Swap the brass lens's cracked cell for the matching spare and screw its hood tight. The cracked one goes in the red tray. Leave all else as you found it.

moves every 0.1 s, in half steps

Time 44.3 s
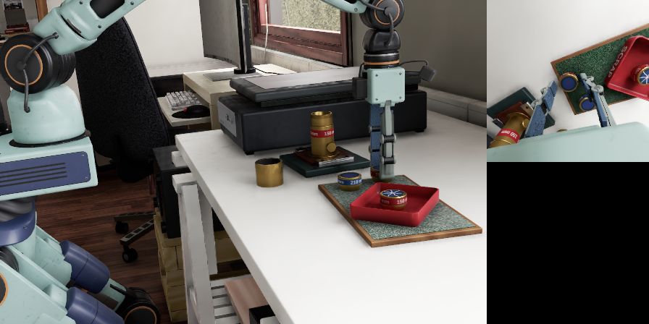C516 R559585528500600500505500400058e479480522

hold
hold
R500498500500500500480
hold
hold
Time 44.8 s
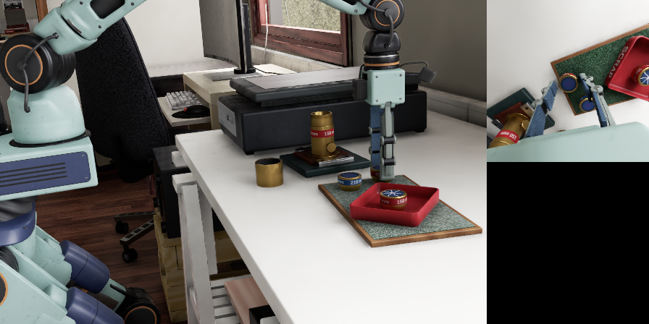C516 R559585528500600500505500400056e479480522

hold
hold
hold
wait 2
R500488500
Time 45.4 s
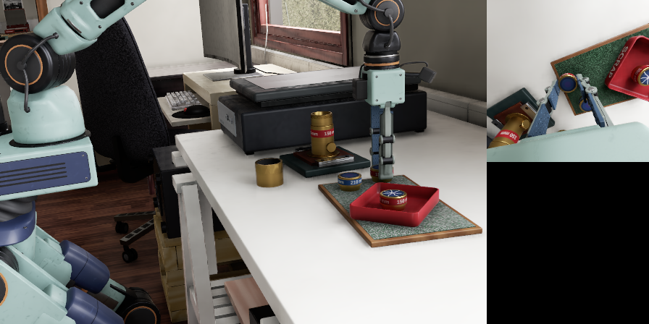C516 R559585528500600500505500400041e479480522

R500472500500498500500
R499448502500494500500
R495432507500490500500
R487420523500478500500
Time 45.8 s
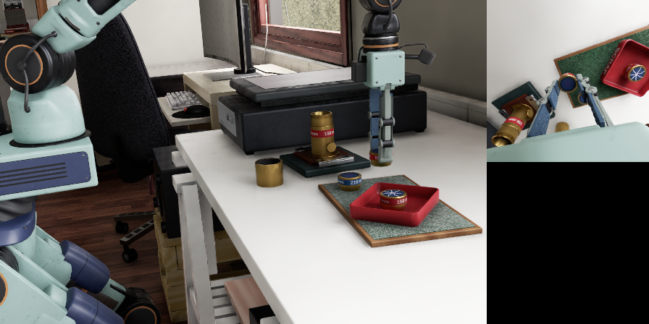C516 R559575528500600500509500400041e476476522

R476420542500464500500
R467428560500458500500e466456511
R462438569500456500500e465458513
R458454574499456502500e470464517
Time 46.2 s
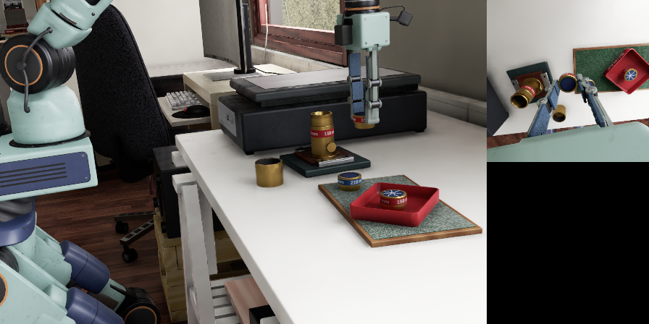C516 R554561538501600500533500406041e469466525

R454460583499454502500
R454470583499456502500
R454480583502456501500
R456490578502458501500
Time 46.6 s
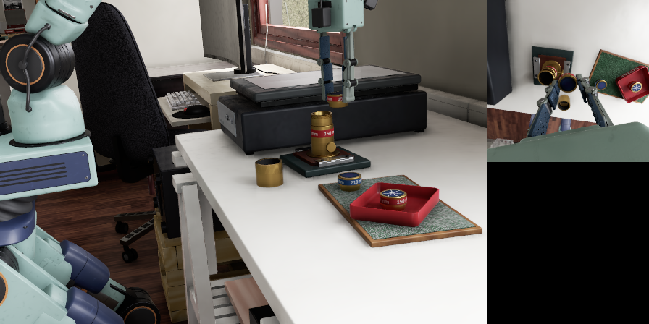C516 R542553558501600500567500426041e462459530

R463498565502464501500
R475508544501478503500
R485512529499488502500
R493510512500496500500
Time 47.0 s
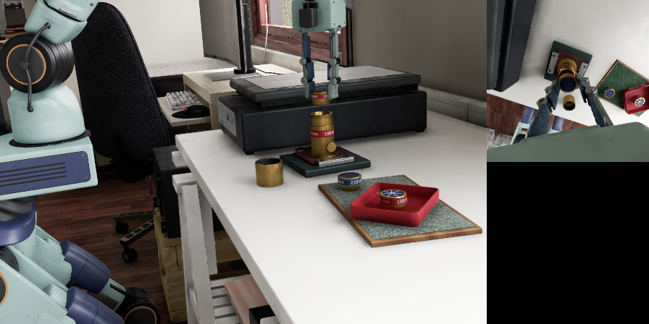C516 R537554569500600500580500440041e461458533

hold
hold
hold
hold
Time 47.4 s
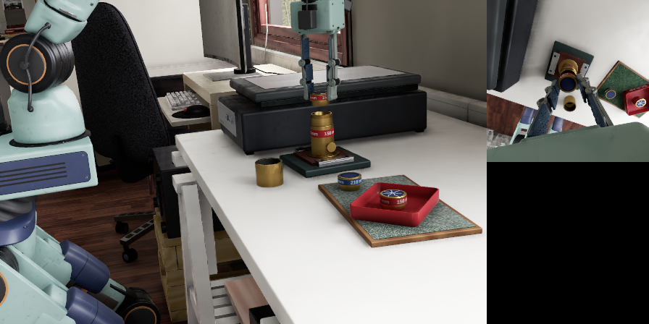C516 R536554570500600500580500440041e461457533

R500508500
R501516498
R501520498
R498516499
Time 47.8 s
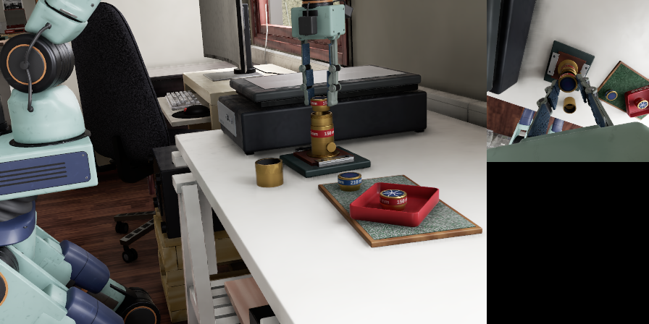C516 R536557569500600500580500440041e462458533

hold
R500502500
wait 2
R500500500
R500506500
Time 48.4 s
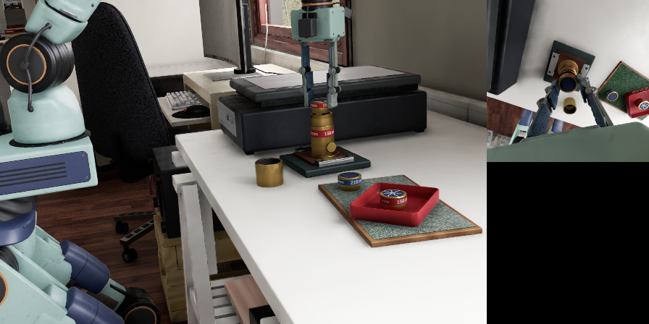C516 R536558569500600500580500440041e462458533

R500510500
R500512500
R500510500
R500512500
